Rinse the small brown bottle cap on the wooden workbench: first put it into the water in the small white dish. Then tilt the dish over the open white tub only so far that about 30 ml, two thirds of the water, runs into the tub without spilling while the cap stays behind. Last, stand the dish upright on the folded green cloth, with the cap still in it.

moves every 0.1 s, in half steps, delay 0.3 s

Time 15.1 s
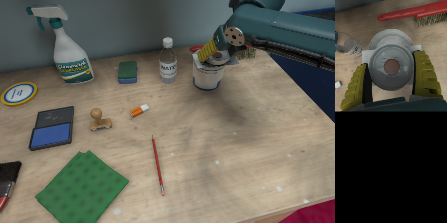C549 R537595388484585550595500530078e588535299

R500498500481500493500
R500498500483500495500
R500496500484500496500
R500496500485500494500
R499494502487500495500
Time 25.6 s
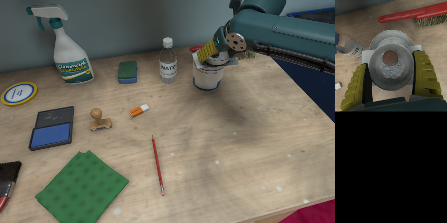C549 R536595388483582554595500530077e590535297

hold
hold
hold
hold
hold
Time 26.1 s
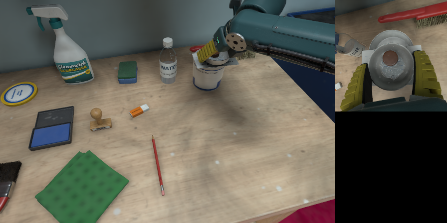C549 R536595388483582554595500530077e590535297

hold
hold
hold
hold
hold
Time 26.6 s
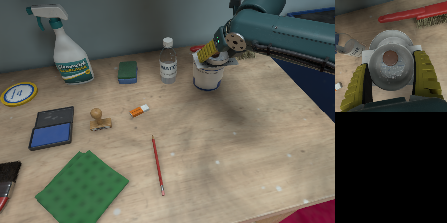C549 R536595388483582554595500530077e590535297

hold
hold
hold
hold
hold
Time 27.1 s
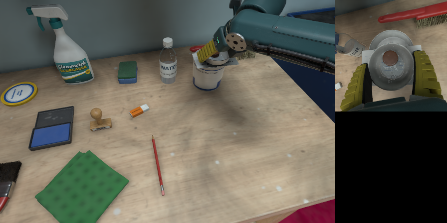C549 R536595388483582554595500530077e590535297

hold
hold
hold
hold
hold
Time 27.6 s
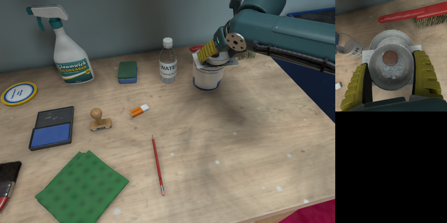C549 R536595388483582554595500530077e590535297

hold
hold
hold
hold
hold
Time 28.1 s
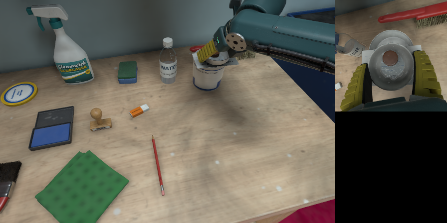C549 R536595388483582554595500530077e590535297

hold
hold
hold
hold
hold
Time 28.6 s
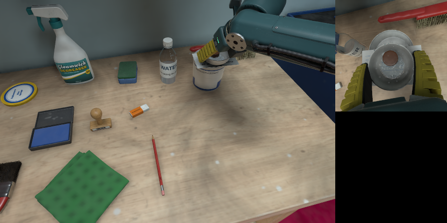C549 R536595388483582554595500530077e590535297

hold
hold
hold
hold
hold
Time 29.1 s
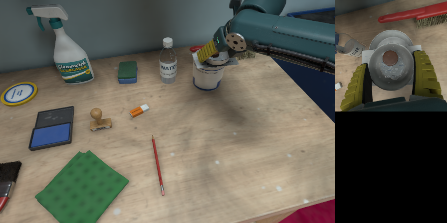C549 R536595388483582554595500530077e590535297

hold
hold
hold
hold
hold
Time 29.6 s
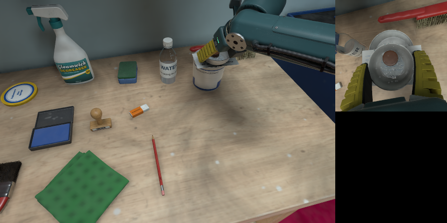C549 R536595388483582554595500530077e590535297

hold
hold
hold
hold
hold
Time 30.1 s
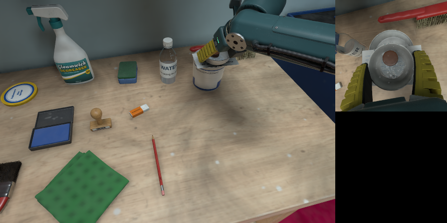C549 R536595388483582554595500530077e590535297

hold
hold
hold
hold
hold
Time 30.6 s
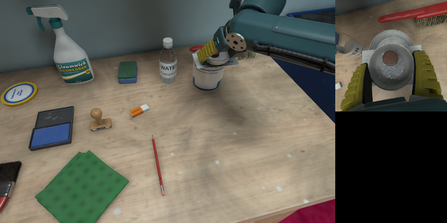C549 R536595388483582554595500530077e590535297

hold
hold
hold
hold
hold
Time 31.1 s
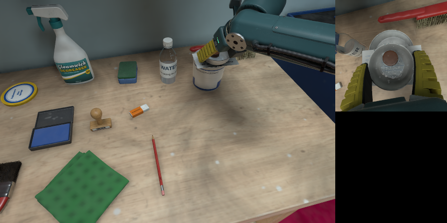C549 R536595388483582554595500530077e590535297

hold
hold
hold
hold
hold
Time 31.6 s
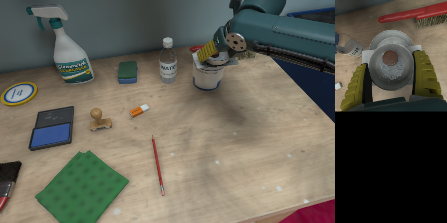C549 R536595388483582554595500530077e590535297

hold
R494500493500496500500
R484500485500492500500
R471500471500488500500
R457498457500482500500
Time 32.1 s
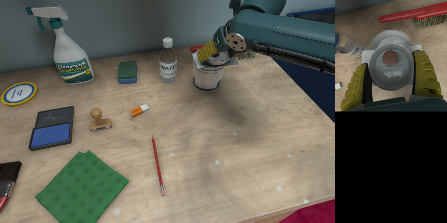C549 R536595387482582554595500531077e590535297

R443498443500476500500
R432500432499472502500
R425500425499468502500
R423500422499466502500
R423500422499466502500
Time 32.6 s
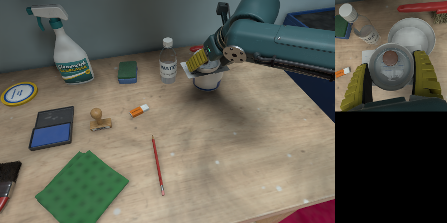C549 R524595375473582551588499547077e594535297

R423500422497466501500
R422502421497466501500
R420504421497466501500
R422510421500466500500
R423514422500466500500
